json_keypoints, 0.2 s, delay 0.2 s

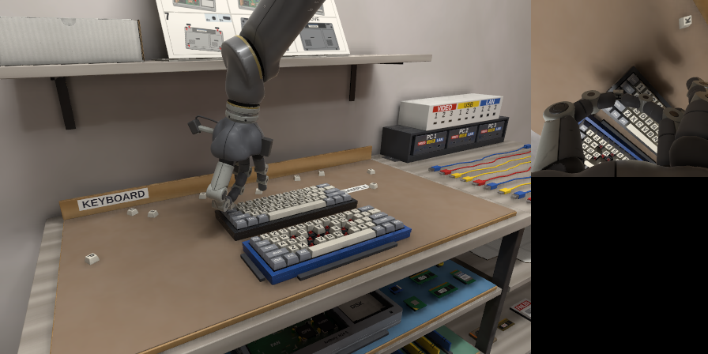R 668 -77 70, 19 6 -98, 34 -94 1, 8, tips 0 -18 158, 30 113 166, 0 13 160, -30 111 167. Base. Camera 203 349 352, 61 -71 -35, -76 -65 -2
{"arm": {"points": [644.2, -84.4, 187.3, 662.8, -63.9, 69.7, 672.3, -90.1, 69.9], "thumb": [0.0, -18.3, 158.0], "index": [30.3, 112.9, 165.8], "middle": [0.0, 12.9, 159.8], "ring": [-30.3, 111.2, 167.2]}, "base": [0.0, 0.0, 0.000]}

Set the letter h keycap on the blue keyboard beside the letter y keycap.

{"arm": {"points": [540.6, -132.7, 187.7, 551.7, -105.7, 70.9, 566.6, -119.0, 70.9], "thumb": [0.0, -16.0, 156.9], "index": [30.3, 110.7, 167.4], "middle": [0.0, 10.2, 158.2], "ring": [-30.3, 110.5, 167.2]}}
